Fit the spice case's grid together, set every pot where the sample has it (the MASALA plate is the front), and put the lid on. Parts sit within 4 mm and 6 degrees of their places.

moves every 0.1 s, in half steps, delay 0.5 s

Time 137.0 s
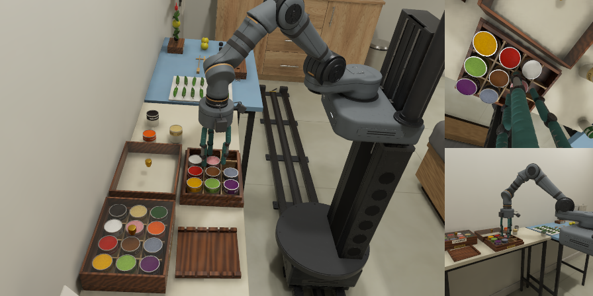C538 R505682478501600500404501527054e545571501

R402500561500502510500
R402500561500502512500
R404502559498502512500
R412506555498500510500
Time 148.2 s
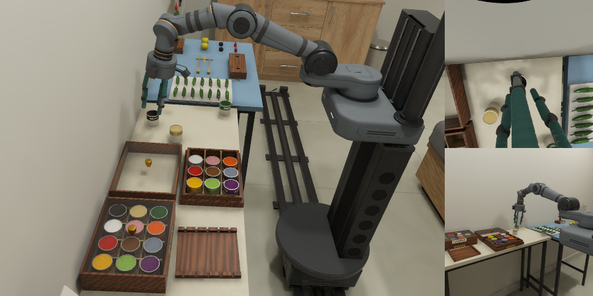C538 R450680545482598500437489577056e521595541

hold
R500500500
R500500500500500500484
hold
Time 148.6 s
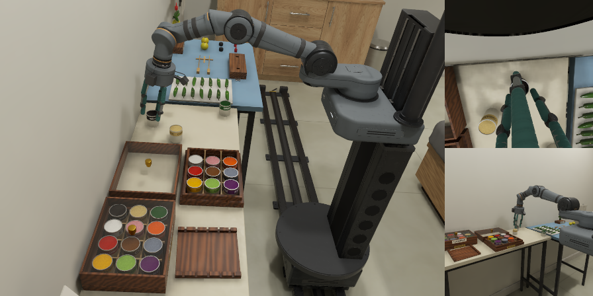C538 R448687545483598500437489577057e519600542

hold
hold
hold
hold
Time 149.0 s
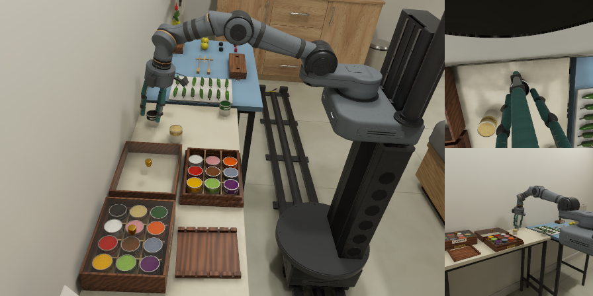C538 R448688545482598500437488577056e519600542

R500500500500500500495
hold
hold
hold
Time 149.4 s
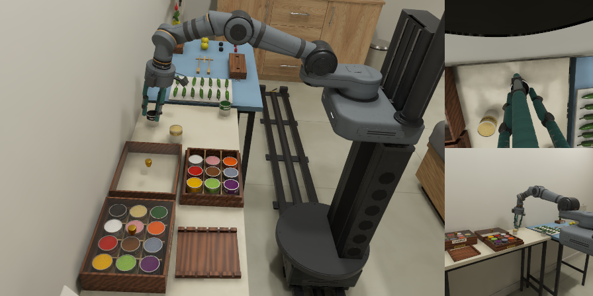C538 R448688545482598500437488577045e519600542

hold
R500478498500496500500
R504452494500492500500
R518428482500486500500
R534422464500478500500
R550438440500474500500
R564462424500474498500
R569484416500474498500
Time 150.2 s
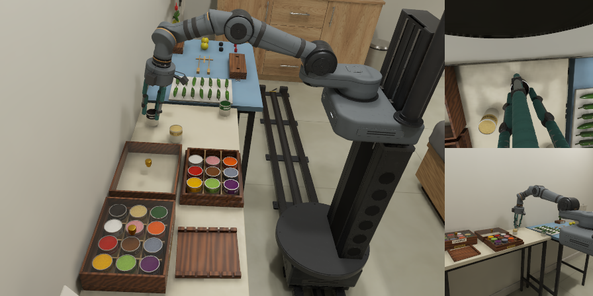C538 R448685544482598500436488576044e519599542

R571496416500474498500
R573500416500474498500
R571500416500476498500
R571500416500476498500
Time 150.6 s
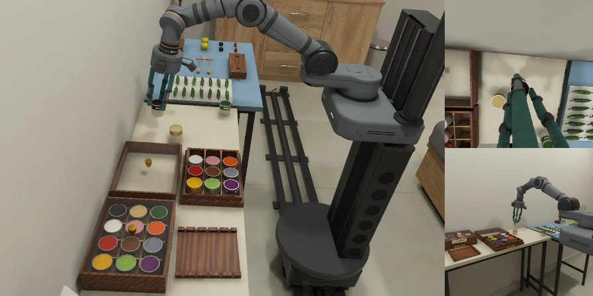C538 R456670535481598497424488564044e526584539

R571502416500474498500
R569504418500474498500
R562508426500476498500
R546514446500482498500
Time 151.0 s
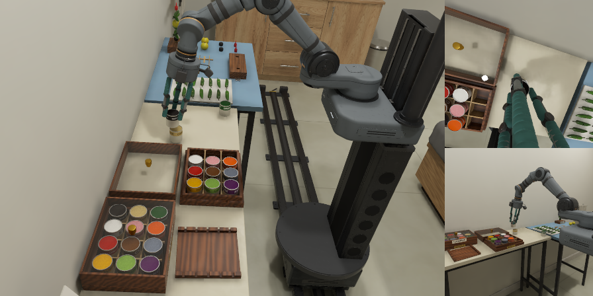C538 R472669516482598494413487548044e537571530

R528518468500490498500
R512512486498496498500
hold
hold
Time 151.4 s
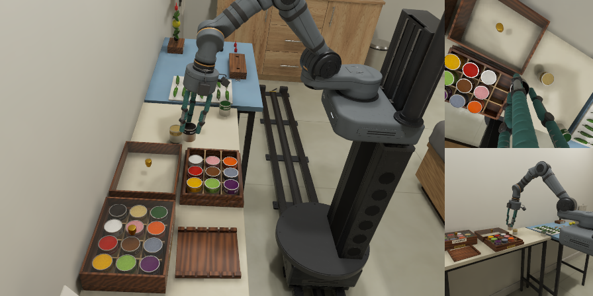C538 R487670498484598491406487531044e545565521

R500500500
hold
hold
hold
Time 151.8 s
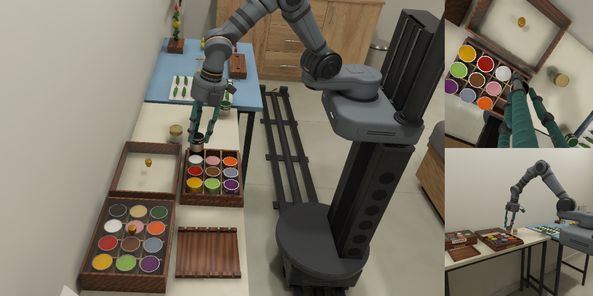C538 R492673492485598490404488524044e548564516

R498518502502500498500
R498538502504500496500
R498550500
R500548500
R502540500
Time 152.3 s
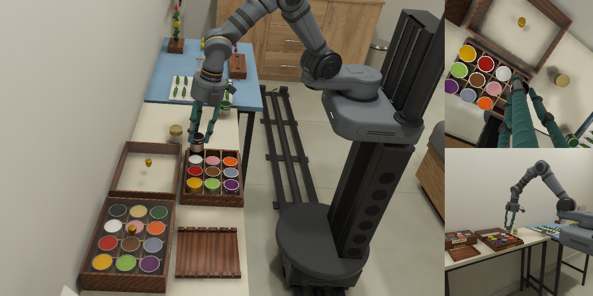C538 R492673492486598490404489525044e547564517

R500528500
R498514500
hold
hold
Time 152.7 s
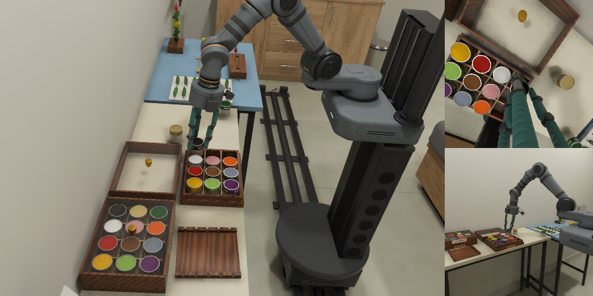C538 R491680492488599491404490525044e543568515

R500502500500500500512
hold
hold
hold
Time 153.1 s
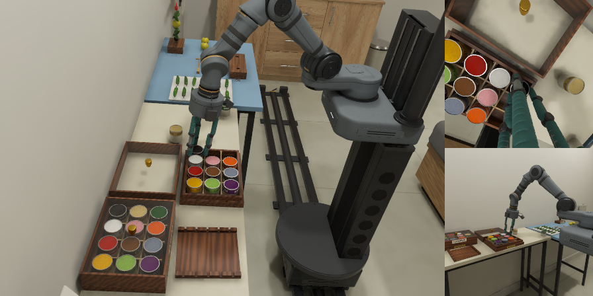C538 R492686492487599491404490525044e541571513

hold
hold
hold
hold
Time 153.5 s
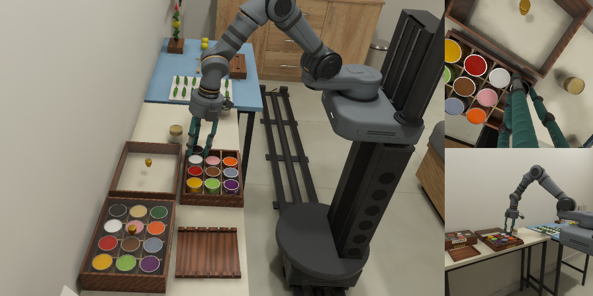C538 R492686492487599491404490525050e541571513

R500476502
R494456508502500498497
R476454536504500494500
R456468566506500492500
R445484584506502490500
R441494588506502490500
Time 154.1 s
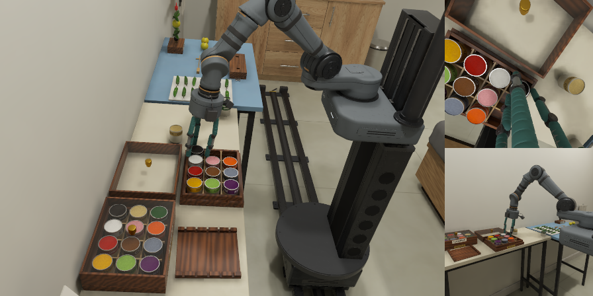C538 R492686492487599491404490525057e541571513

R445502584506500490500
R448508578508500492500
R462516556506502496500
R476520532504502498500
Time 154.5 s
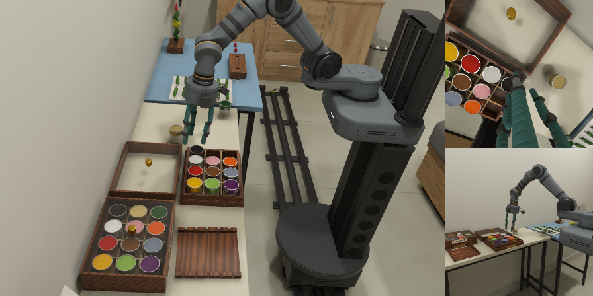C538 R487677499491599494403492524054e540570518

R490512514
R496504504
hold
hold
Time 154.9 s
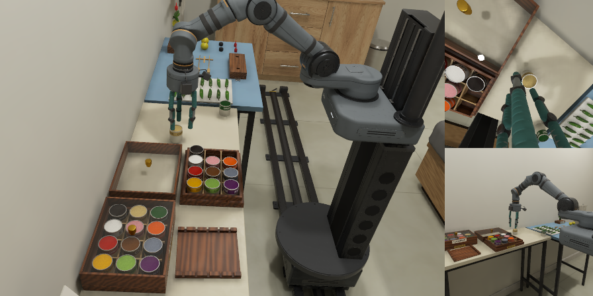C538 R475677518499600498403499524053e530580527

hold
R500518498
R498538500
R498542500
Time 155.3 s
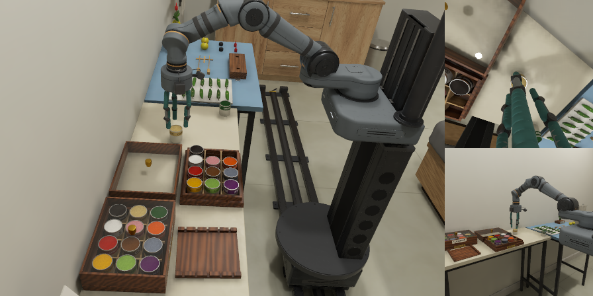C538 R472680522500600500403500525053e527584529

R498532500
R500516500
hold
hold
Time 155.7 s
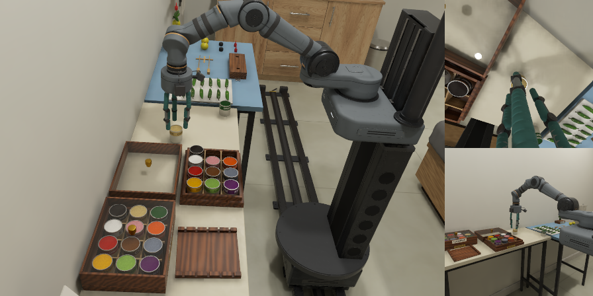C538 R472683522500600500403500525053e527584529

R500500500500500500487
hold
hold
hold
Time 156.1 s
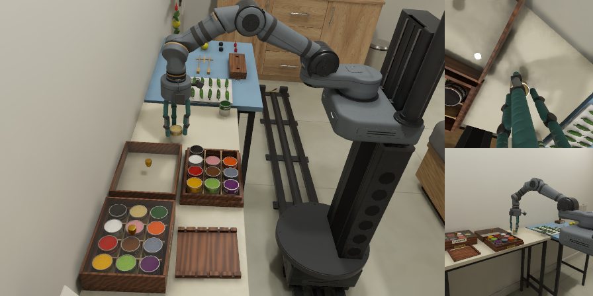C538 R472689522500600500403500525054e525588529

hold
hold
R500498500500500500496
hold
R500500500
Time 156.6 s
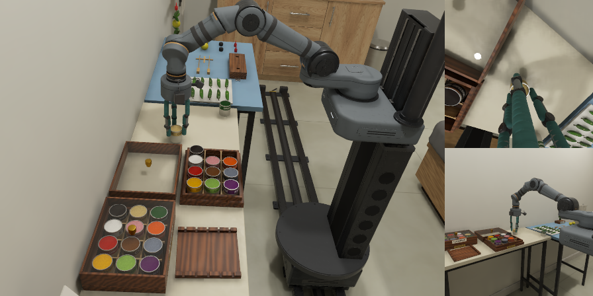C538 R472689522500600500403500525044e525588529

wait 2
R502478500
R504454498
R512434490
R522422480
R542428464
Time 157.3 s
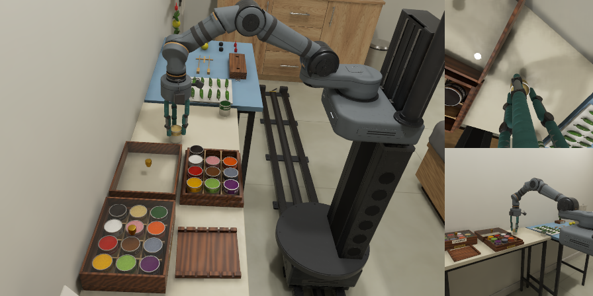C538 R472689522500600500403500525043e525588529

R560446448500502498500
R570468438
R574486434e550458458
R576498432
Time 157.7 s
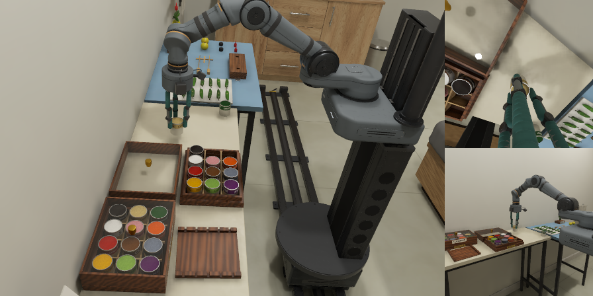C538 R473678521499600500403499525043e528583529

R576504432
R572510436
R562516444
R538526466
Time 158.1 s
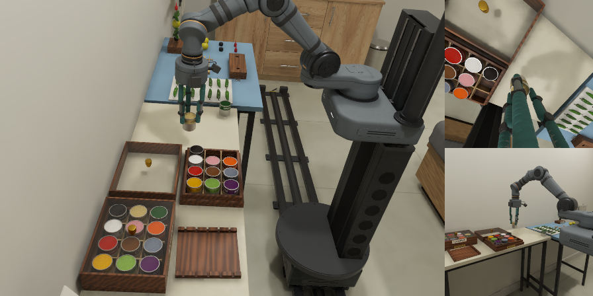C538 R486667509499600500403499526043e538571524

R514532488498502498500
R502522500
hold
hold
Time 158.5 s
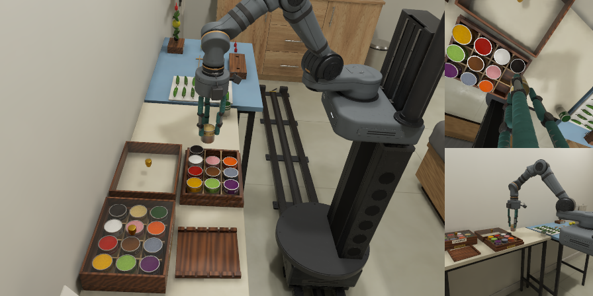C538 R502669495499600500403499526043e548564515

hold
hold
hold
R500500500
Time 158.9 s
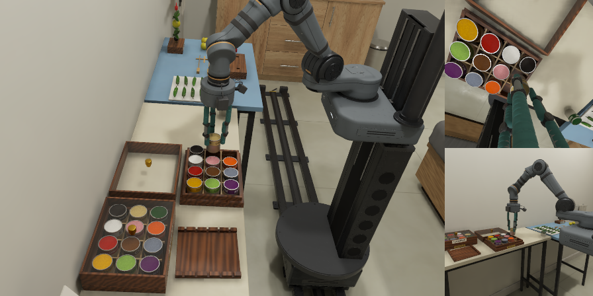C538 R505674492500600500404501527043e549564511

R500510500502500500500
R500528498
R500542498502500500500
R498548498
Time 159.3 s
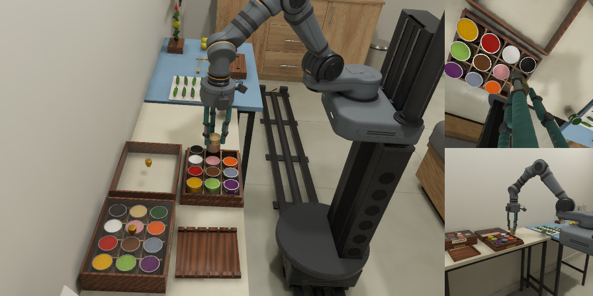C538 R505674492500600500404500527043e549564511

R500544500
R500534500
R500520500
hold
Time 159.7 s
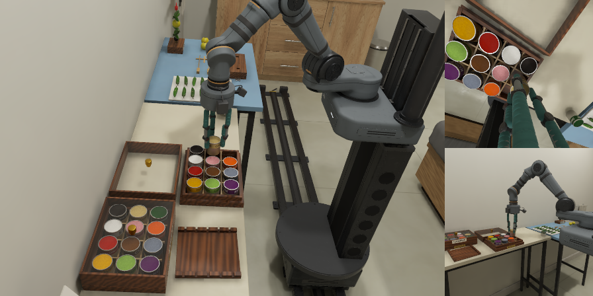C538 R505678492500600501404500527043e548566510

hold
hold
R500500500500500500511
hold
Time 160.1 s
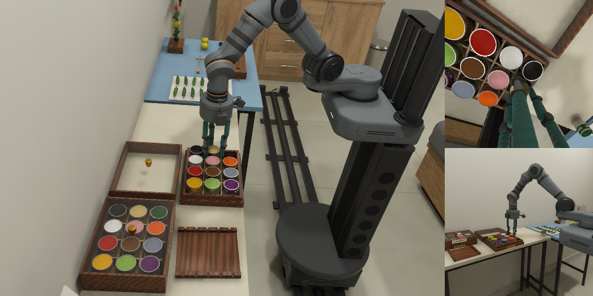C538 R505687492500600501404500527043e543570508

hold
hold
hold
hold
R500478502
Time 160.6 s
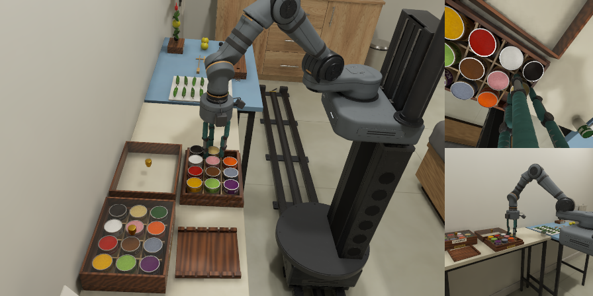C538 R505687492500600501404500527045e543570508

R502456510500502500500
R506452540500510500500
R510462574500516500500
R511478596500518500500
R513492604500518500500
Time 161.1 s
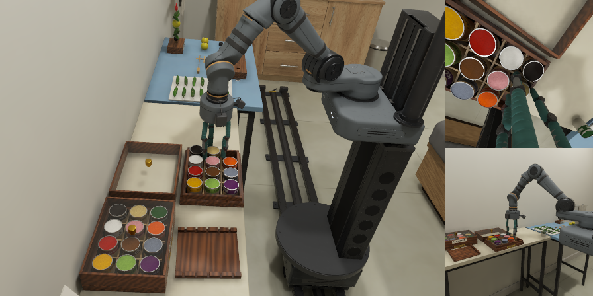C538 R505687492500600501404500527054e543570508

R515498604500518498500
R515500602500518498500
R513500604500518500500
R513500604500518500500
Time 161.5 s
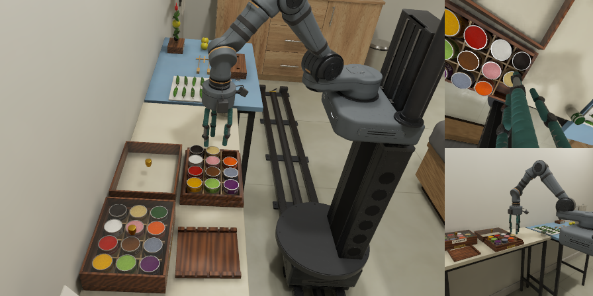C538 R506678500500600501406499533054e548564515

R513500604502518500500
R513502602502518500500
R515502602500518498500
R513500602500518498500
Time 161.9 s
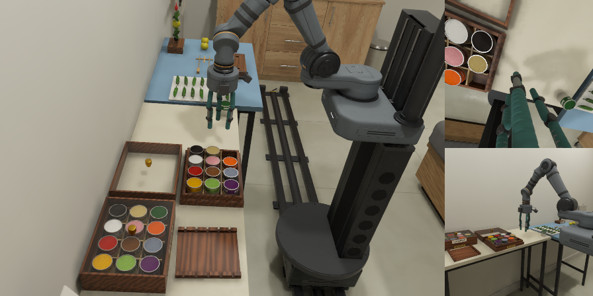C538 R509677523500600500411500546054e551560530

R513504600500516500500
R511508590502514500500
R508514566502512500500
R504518538500508500500
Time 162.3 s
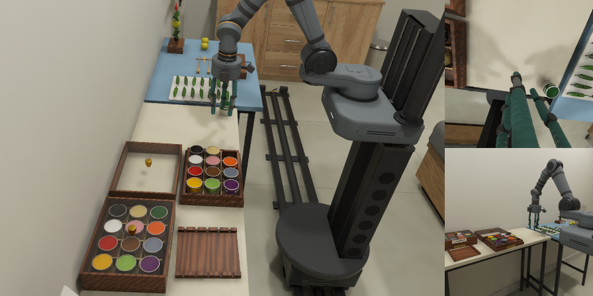C538 R512677545500600500418499558054e553559543

R502514516
hold
hold
hold
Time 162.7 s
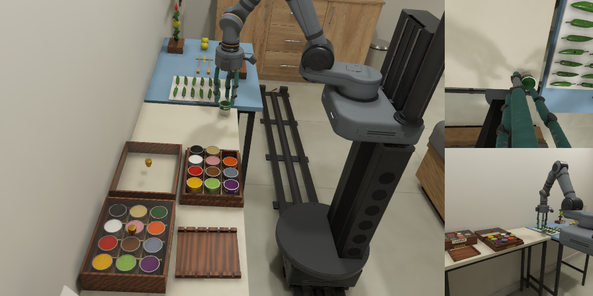C538 R515678567500600500426500567054e553559557

hold
R500518498
R500536496
R500538496
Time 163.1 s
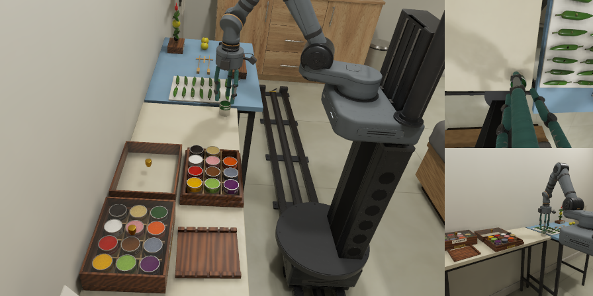C538 R516680572500600499429501570054e552561561

R500530500
R500516500
R500504500
hold
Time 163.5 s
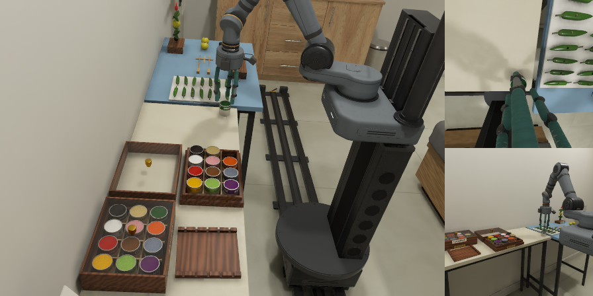C538 R516682572500600500428500570054e551561561

hold
R500500500500500500486
hold
hold
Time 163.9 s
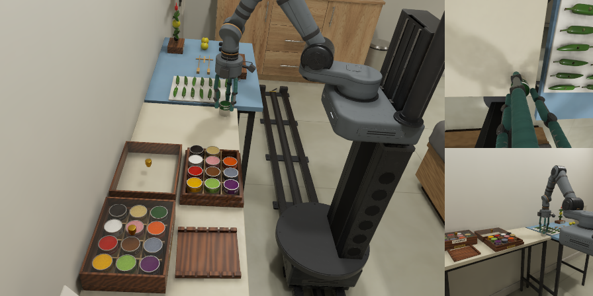C538 R516688572500600500429500570054e547564562

hold
hold
hold
R500500500500500500496
hold
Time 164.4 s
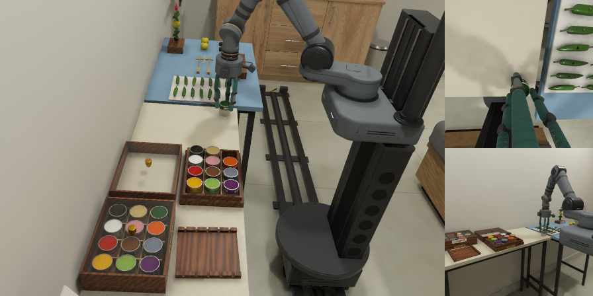C538 R516688572500600500429500570048e547564562

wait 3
R500484500
R502466500
R502452500
R500446500
R498454500
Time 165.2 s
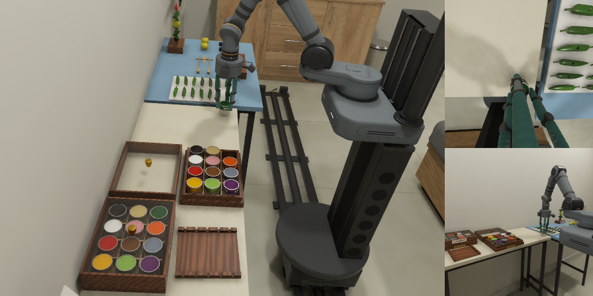C538 R516688572500600500429500570043e547564562

R500468500
R500484500
R500496500
hold
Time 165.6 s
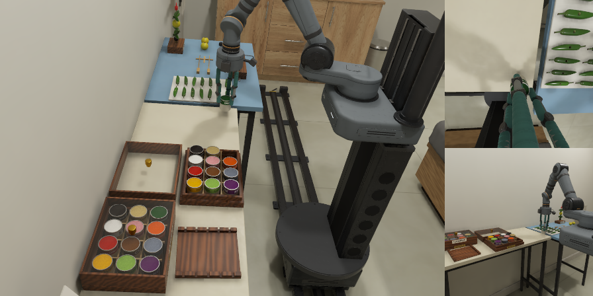C538 R516680571500600500428500570043e551561561

hold
hold
hold
B500504500
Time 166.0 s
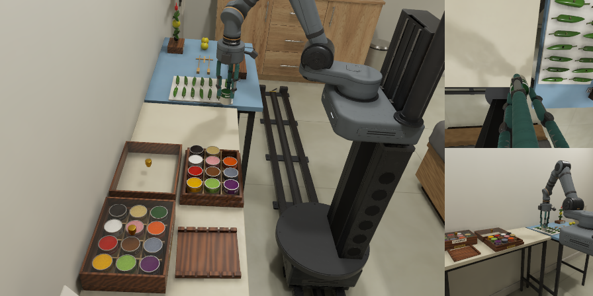C538 R516674571500600500428500570043e556558559

B500513500
B499525500
R500498496502500500500 B499538500
B500549500
B499557500
B499561500
